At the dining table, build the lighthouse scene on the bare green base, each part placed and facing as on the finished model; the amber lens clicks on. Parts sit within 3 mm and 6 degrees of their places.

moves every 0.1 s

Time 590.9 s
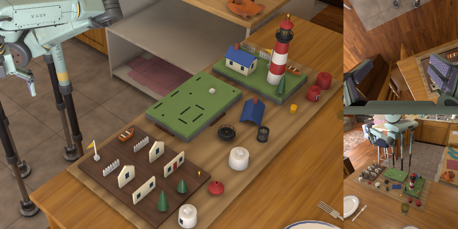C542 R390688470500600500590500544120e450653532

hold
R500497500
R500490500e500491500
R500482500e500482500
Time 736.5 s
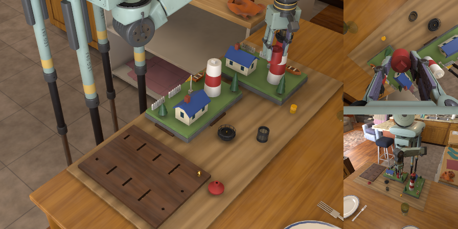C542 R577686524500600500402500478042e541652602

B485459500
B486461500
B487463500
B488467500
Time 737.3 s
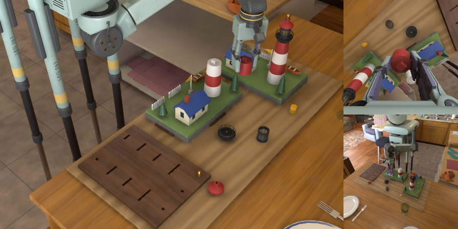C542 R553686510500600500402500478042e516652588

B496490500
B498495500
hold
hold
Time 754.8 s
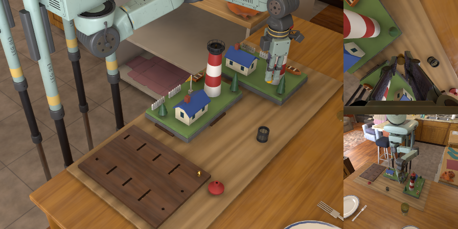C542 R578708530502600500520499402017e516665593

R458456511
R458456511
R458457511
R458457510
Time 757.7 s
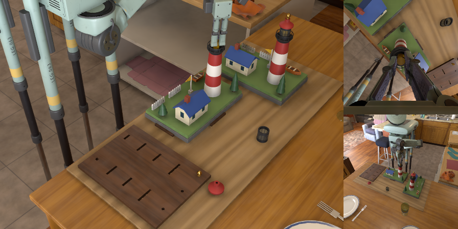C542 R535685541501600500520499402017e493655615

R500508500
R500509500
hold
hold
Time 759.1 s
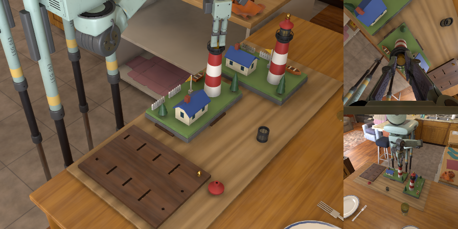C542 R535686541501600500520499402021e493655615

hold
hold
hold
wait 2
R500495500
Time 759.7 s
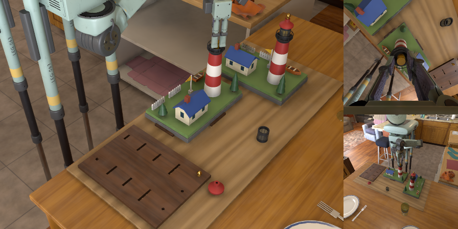C542 R535685541501600500520499402029e493655615

R503489499500500500507
R515484494
R529482488500500500519
R545485481
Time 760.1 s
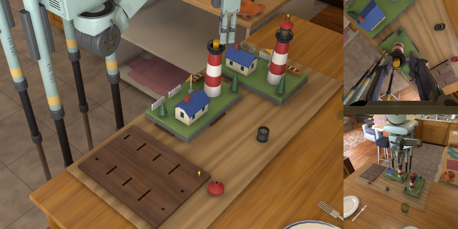C542 R541679539501600499520499402040e496652610

R552489477501500500512
R544497481
R531502487
R515504494
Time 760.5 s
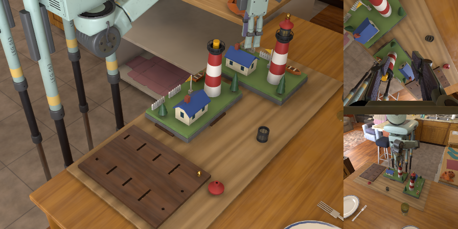C542 R558677531500600500520500402052e506649597

hold
R501501500
R500500500500500500500
hold
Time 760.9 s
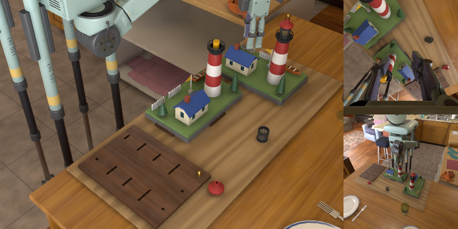C542 R560677531500600500520500402052e507649596

Re502504500
Re505510500
Re507513500
hold
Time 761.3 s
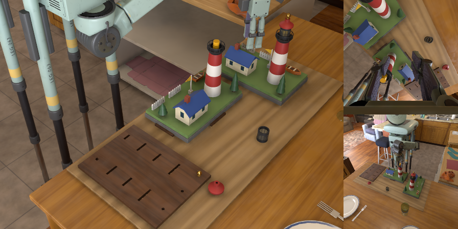C542 R560677531500600500520500402052e509653596

hold
hold
B499498500
B496493500
B490485500
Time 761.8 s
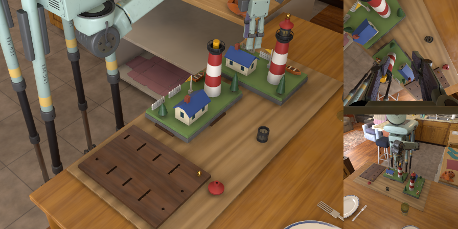C542 R559678530500600500520500402052e508653596

R499499500 B484476500
B479468500
B476463500
B475461500
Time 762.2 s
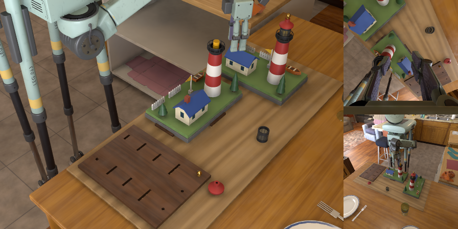C542 R545678527500600500520500402052e494653592

B476462500
B478466500
B481471500
B486479500
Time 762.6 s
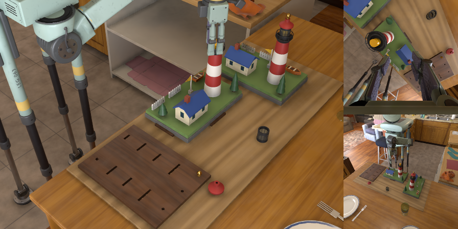C542 R528677522500600500520500402052e478653587

B492488500
hold
hold
hold
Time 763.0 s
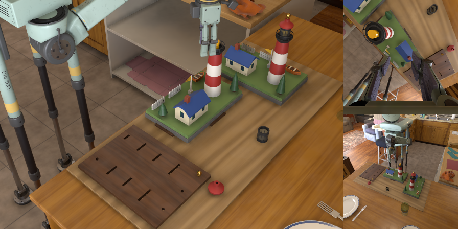C542 R525677521500600500520500402052e474653586

hold
hold
hold
R509504495
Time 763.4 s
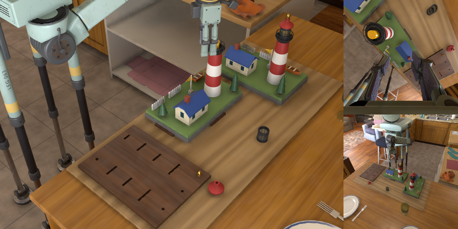C542 R525678521500600500520500402052e475653586

R519510488
R530523481
R535535477
R538543475
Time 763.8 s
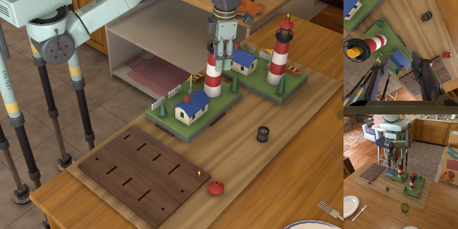C542 R538688513499600500520501402052e481656578

R539546475500500499500
R540547475
R540547475
R539547475
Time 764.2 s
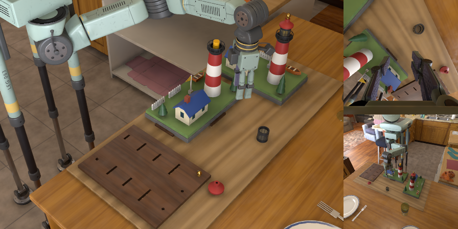C542 R554707503499600501520501402052e489665565

R539548474
R539547475
R536543477
R527535482
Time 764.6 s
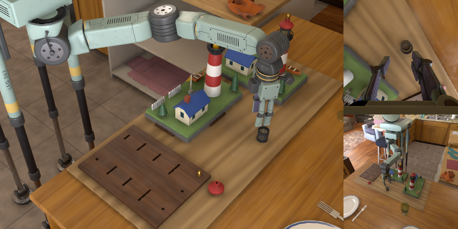C542 R568725493499600501520501402052e495674546

R518526488
R510514494
hold
hold
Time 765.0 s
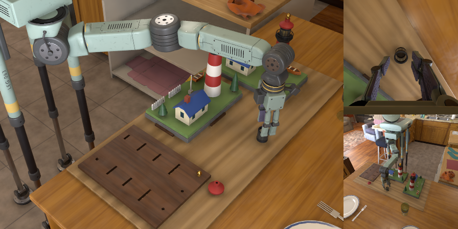C542 R572730491500600501520500402052e495678538

hold
hold
hold
R501500500
hold
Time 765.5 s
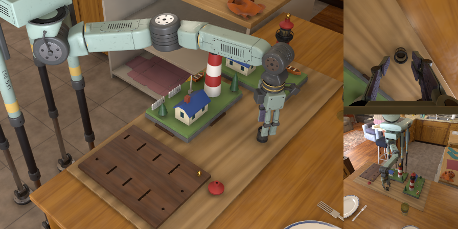C542 R572730491500600500520500402052e495678538

R501500499
hold
hold
R500508500
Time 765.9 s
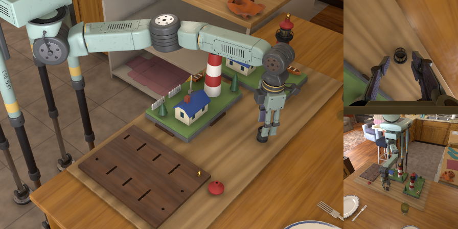C542 R572730491500600500520500402052e495678537

R500515500
R500520501
R500518500
R500511500
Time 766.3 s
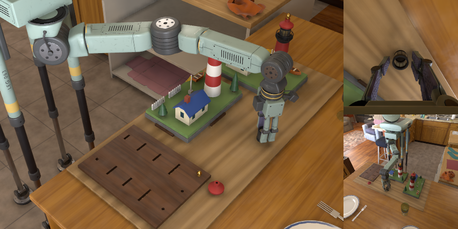C542 R572738491500600500520500402052e496681539

R500504500
hold
R500500500500500500477
R500500500
hold
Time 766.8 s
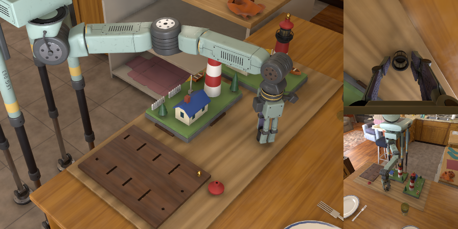C542 R572738491500600500520500402046e496682539

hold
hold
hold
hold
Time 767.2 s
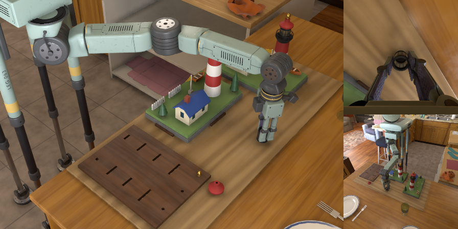C542 R572738491500600500520500402034e496682539

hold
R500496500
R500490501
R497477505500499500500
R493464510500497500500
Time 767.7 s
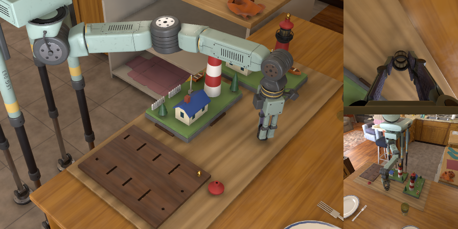C542 R572734492500600501520500402034e495680540

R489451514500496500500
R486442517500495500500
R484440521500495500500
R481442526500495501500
